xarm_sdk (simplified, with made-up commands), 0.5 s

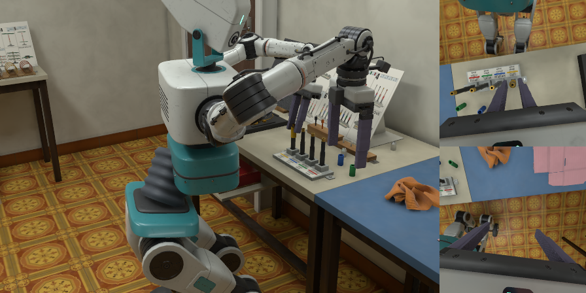R 306 -404 242, 0 0 -100, 0 -100 0, 128. L 387 110 108, -25 -7 -97, -25 97 0, 30. Base. Camera -241 -1393 718, 22 90 -39, 97 -24 -2
right.set_servo_cartesian([305.9, -404.3, 242.5, -180.0, 0.0, 0.1])
right.set_gripper_position(850)
left.set_servo_cartesian([387.4, 109.9, 107.9, -180.0, -15.0, -165.6])
left.set_gripper_position(199)
base.move(0.0, 0.0, 0.0)

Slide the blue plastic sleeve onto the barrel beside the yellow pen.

right.set_servo_cartesian([305.8, -404.5, 242.4, -180.0, 0.0, 0.1])
left.set_servo_cartesian([437.6, 64.5, 145.5, -180.2, -9.8, -165.5])
left.set_gripper_position(238)
